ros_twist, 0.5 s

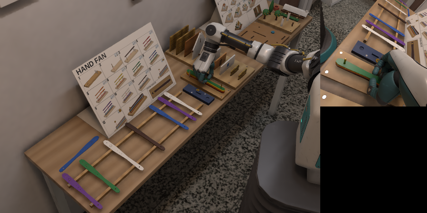R 410 -482 807, -16 2 -99, 44 90 -6, 2, tips 17 33 107, 18 57 108, 7 43 70, -10 41 62, -21 40 57. Base. Camera 268 716 1866, 20 -67 -72, -96 -29 0

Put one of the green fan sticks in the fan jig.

twist: {linear: {x: -0.002, y: 0.001, z: 0.017}, angular: {x: 0.00, y: 0.00, z: 0.00}}
gripper: {position: 0.010}
thumb: {thumb_x: 0.000, thumb_y: -0.013, thumb_z: 0.001}
index: {index_x: -0.002, index_y: 0.019, index_z: 0.000}
middle: {middle_x: 0.000, middle_y: 0.000, middle_z: 0.003}
ring: {ring_x: 0.000, ring_y: 0.001, ring_z: 0.003}
little: {little_x: -0.001, little_y: -0.001, little_z: 0.003}
cmd_vel: {linear: {x: 0.000, y: 0.000}, angular: {z: 0.000}}
